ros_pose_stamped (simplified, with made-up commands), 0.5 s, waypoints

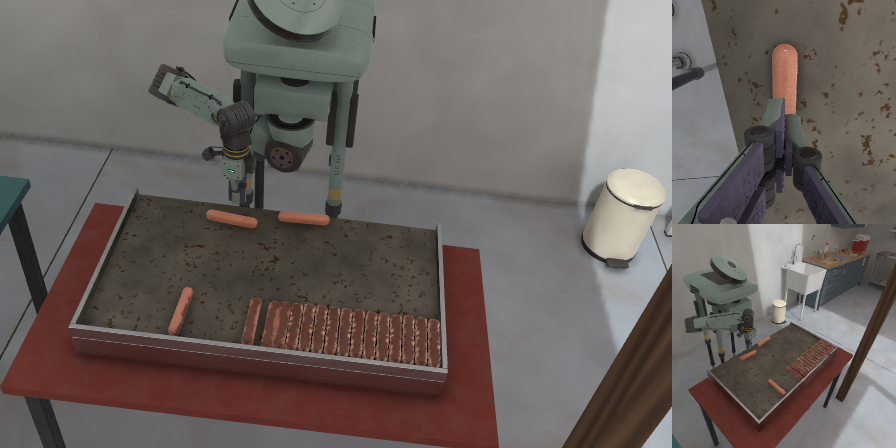R 435 -108 91, 0 0 -100, 99 -11 0, 0. Base. Camera 1789 153 1284, -74 0 -68, -8 99 9
pose: {position: {x: 0.4348, y: -0.1084, z: 0.0906}, orientation: {x: 0.745, y: 0.667, z: 0.000, w: 0.001}}
gripper: {position: 0.0000}
base: {forward: 0.0000, left: 0.0000, turn_left: 0.000}

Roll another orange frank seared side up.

pose: {position: {x: 0.4312, y: -0.1127, z: 0.0752}, orientation: {x: 0.744, y: 0.667, z: -0.022, w: -0.026}}
gripper: {position: 0.0001}
base: {forward: -0.0001, left: -0.0002, turn_left: 0.000}
